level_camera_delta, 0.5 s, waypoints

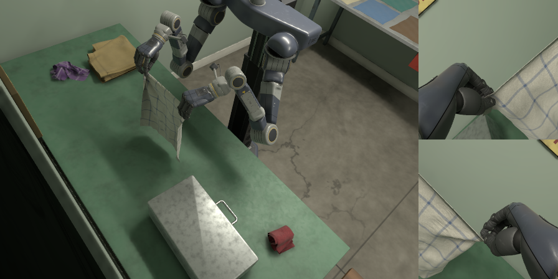R -181 878 974, -23 91 -36, -49 -42 -76, 0, tips 16 50 120, 23 55 125, 3 55 124, -13 52 122, -28 54 110. L -16 879 768, -39 91 -15, 84 42 33, 0, tips 14 -42 125, 22 -50 126, 4 -49 125, -13 -47 122, -28 -49 109. Base. Camera 2041, 8 80 59, 100 -10 0

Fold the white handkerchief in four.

R500500500t502515493i497487494m501494497r500500500l500500500 L500500500500500500500t504469485i498518492m501509495r500499500l500500500 B500500500
